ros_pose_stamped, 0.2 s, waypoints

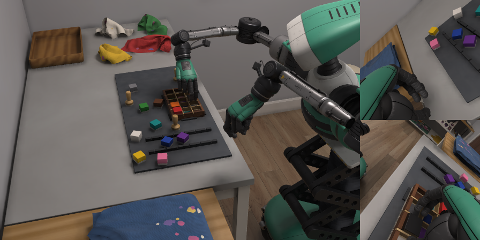R 510 -306 855, 0 2 -100, 4 100 2, 43, tips 15 18 125, 24 76 126, 6 75 126, -10 41 62, -21 39 58. L 463 94 942, -2 0 -100, -100 0 2, 15, tips 15 -32 125, 24 -62 126, 6 -62 125, -10 -40 66, -21 -39 59. Base. Camera 860 1093 1721, -17 -81 -56, -97 24 -4
right_pose: {position: {x: 0.5096, y: -0.3061, z: 0.8549}, orientation: {x: -0.020, y: -1.000, z: -0.011, w: 0.002}}
right_gripper: {position: 0.0426}
right_thumb: {thumb_x: 0.0146, thumb_y: 0.0177, thumb_z: 0.1246}
right_index: {index_x: 0.0239, index_y: 0.0755, index_z: 0.1259}
right_middle: {middle_x: 0.0062, middle_y: 0.0750, middle_z: 0.1255}
right_ring: {ring_x: -0.0098, ring_y: 0.0409, ring_z: 0.0623}
right_little: {little_x: -0.0214, little_y: 0.0394, little_z: 0.0576}
left_pose: {position: {x: 0.4631, y: 0.0936, z: 0.9420}, orientation: {x: 0.705, y: -0.709, z: -0.007, w: 0.006}}
left_gripper: {position: 0.0151}
left_thumb: {thumb_x: 0.0147, thumb_y: -0.0319, thumb_z: 0.1246}
left_index: {index_x: 0.0237, index_y: -0.0616, index_z: 0.1256}
left_middle: {middle_x: 0.0064, middle_y: -0.0623, middle_z: 0.1249}
left_ring: {ring_x: -0.0097, ring_y: -0.0403, ring_z: 0.0657}
left_little: {little_x: -0.0213, little_y: -0.0388, little_z: 0.0594}
base: {forward: 0.0000, left: 0.0000, turn_left: 0.000}

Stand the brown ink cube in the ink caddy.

right_pose: {position: {x: 0.5279, y: -0.3101, z: 0.8754}, orientation: {x: -0.054, y: -0.998, z: -0.011, w: 0.002}}
right_gripper: {position: 0.0423}
right_thumb: {thumb_x: 0.0147, thumb_y: 0.0187, thumb_z: 0.1246}
right_index: {index_x: 0.0239, index_y: 0.0763, index_z: 0.1258}
right_middle: {middle_x: 0.0062, middle_y: 0.0749, middle_z: 0.1255}
right_ring: {ring_x: -0.0099, ring_y: 0.0407, ring_z: 0.0657}
right_little: {little_x: -0.0209, little_y: 0.0395, little_z: 0.0586}
left_pose: {position: {x: 0.4631, y: 0.0938, z: 0.9422}, orientation: {x: 0.705, y: -0.709, z: -0.007, w: 0.006}}
left_gripper: {position: 0.0155}
left_thumb: {thumb_x: 0.0147, thumb_y: -0.0322, thumb_z: 0.1243}
left_index: {index_x: 0.0237, index_y: -0.0618, index_z: 0.1255}
left_middle: {middle_x: 0.0063, middle_y: -0.0625, middle_z: 0.1249}
left_ring: {ring_x: -0.0103, ring_y: -0.0401, ring_z: 0.0655}
left_little: {little_x: -0.0211, little_y: -0.0388, little_z: 0.0595}
base: {forward: 0.0001, left: 0.0000, turn_left: 0.000}
